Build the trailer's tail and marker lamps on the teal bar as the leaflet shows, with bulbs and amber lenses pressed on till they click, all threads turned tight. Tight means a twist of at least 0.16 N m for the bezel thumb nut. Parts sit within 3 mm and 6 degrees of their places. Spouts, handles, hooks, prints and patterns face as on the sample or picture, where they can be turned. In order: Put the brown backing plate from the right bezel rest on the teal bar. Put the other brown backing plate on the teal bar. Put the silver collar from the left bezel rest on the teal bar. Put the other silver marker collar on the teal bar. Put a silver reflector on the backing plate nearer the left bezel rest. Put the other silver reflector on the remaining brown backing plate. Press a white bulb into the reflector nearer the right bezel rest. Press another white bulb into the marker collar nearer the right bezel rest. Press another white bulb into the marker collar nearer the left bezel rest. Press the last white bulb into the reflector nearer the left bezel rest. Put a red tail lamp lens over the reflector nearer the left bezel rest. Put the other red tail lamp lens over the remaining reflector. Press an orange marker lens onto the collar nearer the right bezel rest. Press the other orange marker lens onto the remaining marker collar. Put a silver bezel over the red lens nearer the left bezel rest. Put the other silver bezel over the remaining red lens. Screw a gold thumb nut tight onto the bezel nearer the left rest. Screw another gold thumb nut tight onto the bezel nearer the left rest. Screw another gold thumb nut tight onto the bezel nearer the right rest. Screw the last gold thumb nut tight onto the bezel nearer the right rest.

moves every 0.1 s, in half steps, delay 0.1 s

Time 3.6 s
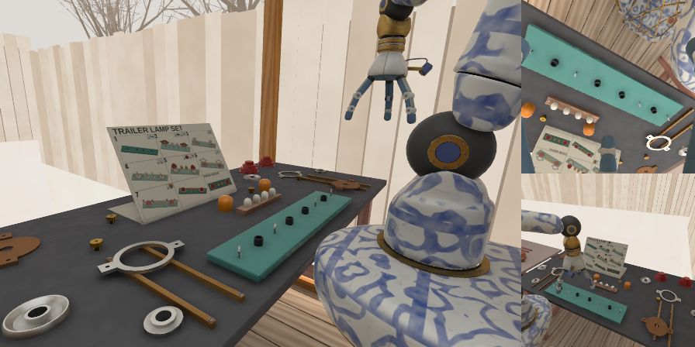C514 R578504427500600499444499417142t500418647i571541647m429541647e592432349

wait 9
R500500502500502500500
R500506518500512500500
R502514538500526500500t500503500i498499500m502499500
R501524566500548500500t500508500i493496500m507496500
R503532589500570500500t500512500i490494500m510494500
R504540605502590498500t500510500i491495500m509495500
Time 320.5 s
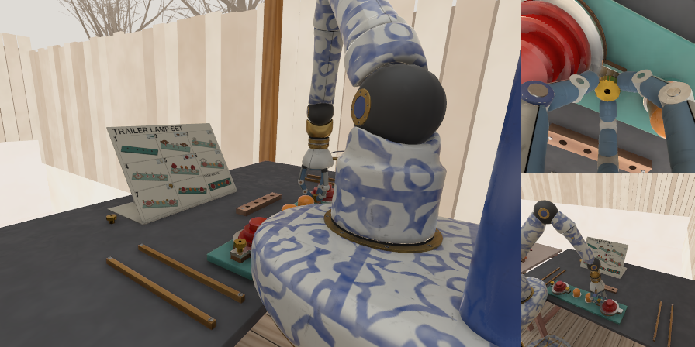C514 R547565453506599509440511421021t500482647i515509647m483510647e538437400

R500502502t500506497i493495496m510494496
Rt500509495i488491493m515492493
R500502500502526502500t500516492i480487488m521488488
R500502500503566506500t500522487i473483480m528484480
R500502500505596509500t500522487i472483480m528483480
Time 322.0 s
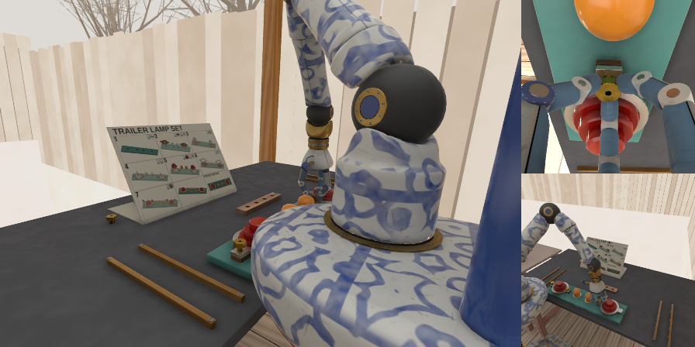C514 R546565453506599509470494595017t500484645i513510646m486510647e517442400

R502502500507606509500e460522498
R502502500505596509500t500520489m527480479
R502500500505574507500
R502502500506556505500
R502502498504550504500
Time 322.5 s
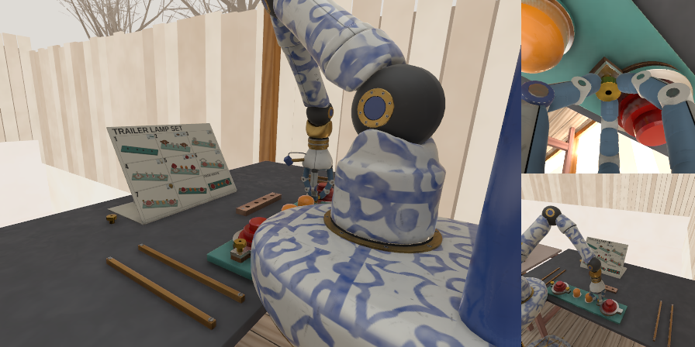C514 R546565454506599509545490589017t500484645i514509646m486510646e510447399

R502502498504550504500
R502502500504550504500i472482478e478514500
R502502498504550502500
R502502500504550502500
R502502498504548504500
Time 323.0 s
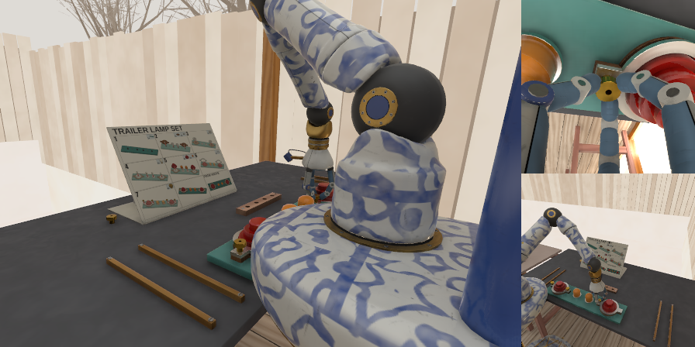C514 R546565454506599509580490559017t500484645i514509646m487510646e505450399

R502502498504548504500
R502502498504550504500
R502502498504550504500
R502502498502550504500m525480480
R502502500502550502500
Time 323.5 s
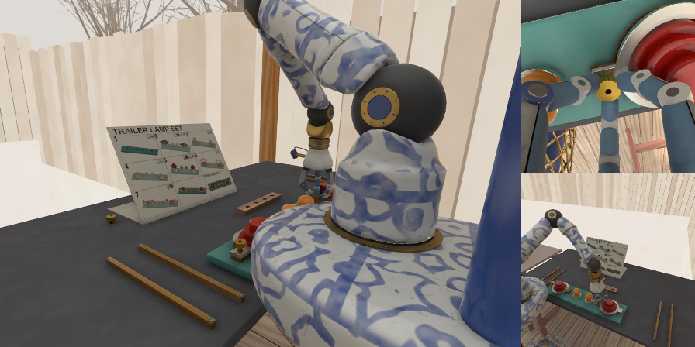C514 R546565454505600508598494517017t500483645i515508647m487509646e502453399

R500502500504550502500e480518498
R502502498504550502500
R502502500504550504500
R502502500504550504500
R502502500504550504500i471484478m524479481
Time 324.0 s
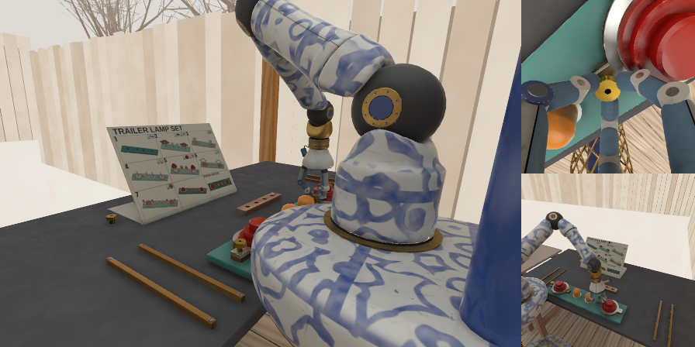C514 R546565454505600508596498471017t500483646i515507646m487509646e498456399

R500502500504550502500
R500502500504550502500e482518498
R502502500504550504500
R502500500502550504500
R502502500502550504500i470485478m522478481
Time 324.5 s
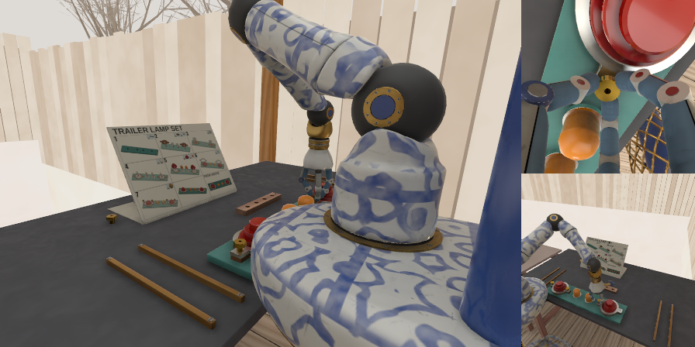C514 R546565453505600508573502432017t500483646i515507646m488509646e495459399

R502502500504542502500
R502500500502530500500
R502502500502522500500
R502502502502518500500i469487478
R502500502502516502500m521477482
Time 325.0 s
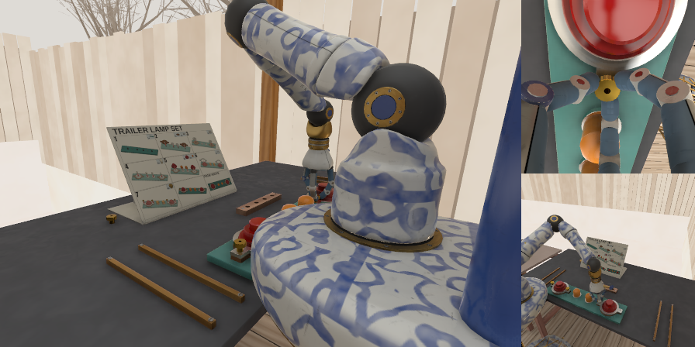C514 R546565453506599509552505415017t500482646i515507646m488509646e493461398

R502500502500516502500e494510501
R502502500500518500500
R502502500502518500500
R502500500502518500500t501522488i469487477m520476481
R502500500500516500500
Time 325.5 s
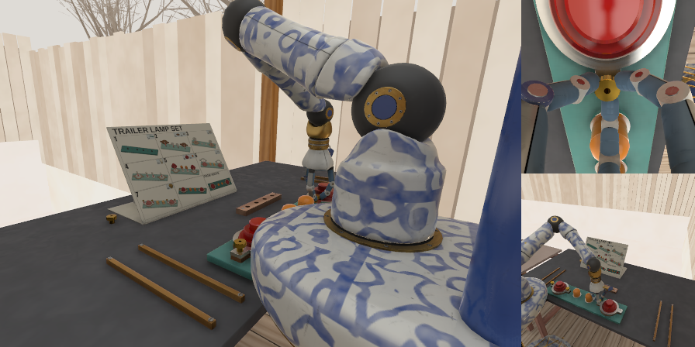C514 R546565453505599509538506408017t500482646i515507646m488509646e492462398

R500500500500494500500
hold
hold
hold
Rt501522488m520476482
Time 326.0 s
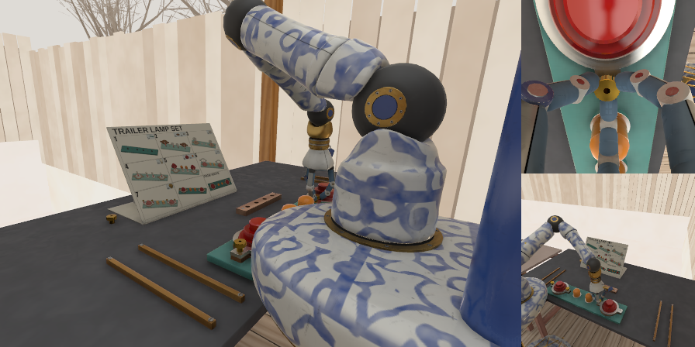C514 R546565453505599509541506409017t500482646i514507646m487508646e493462398

R502500500500508500500
R502500500500522500500
R502500500502534500500
R502500502502538502500
R502500502502536502500
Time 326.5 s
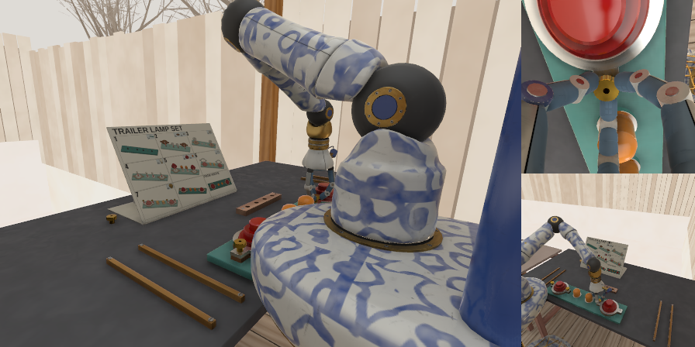C514 R546565453506599508522507403017t500482646i514507646m487508646e492463398

R504500502502526502500
R500500500500498500500
Rt501523488i470488478m519475482
hold
Rt501523488
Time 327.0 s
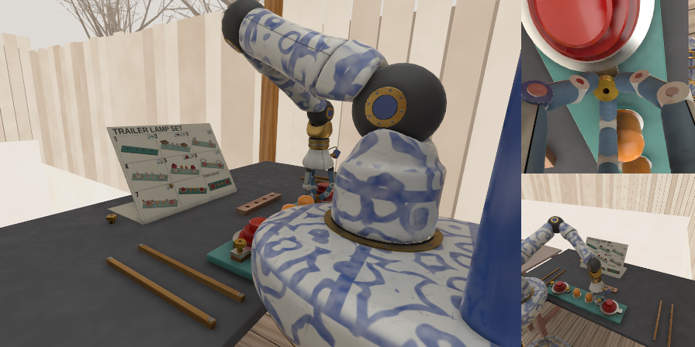C514 R546565453505600508518507402017t500482646i514507646m487507646e492463398

Rt501523487
Rt501521489i473488482m521480484
Rt501510496i487494493m509491494
Rt500499500i500500501m500499500
Ri501501500m499500500
Rt500498500i501501499m499500500
Rt500498500i501501499m498500500
Rt500497500i502502500m496501500
Rt500496500i505504500m493502500
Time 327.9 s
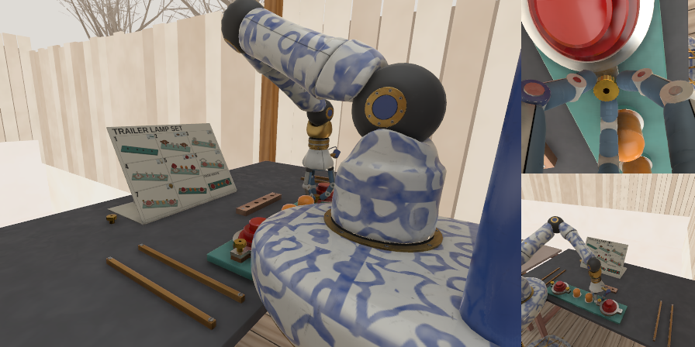C514 R546565453505600508517507402023t500478647i517508646m484510646e492463398

Rt500498500m494503500
Rt500499500
hold
hold
R500476500t500499500i501501501
